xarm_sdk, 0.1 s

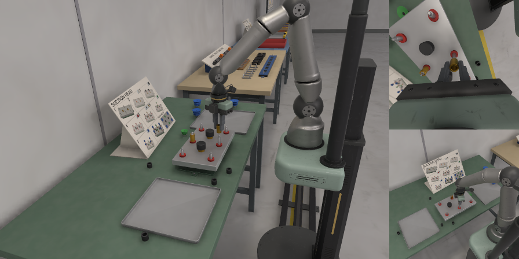R 386 115 153, 0 0 -100, -93 37 0, 21. Base. Camera 60 1218 700, 33 -84 -44, -94 -35 -5
arm.set_servo_cartesian([386.4, 115.4, 153.1, -179.7, 0.0, -111.7])
arm.set_gripper_position(161)
base.move(0.0, 0.0, 0.0)

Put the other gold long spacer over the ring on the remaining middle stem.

arm.set_servo_cartesian([386.9, 116.2, 138.1, -179.7, 0.0, -111.6])
arm.set_gripper_position(0)
base.move(0.0, 0.2, 0.0)
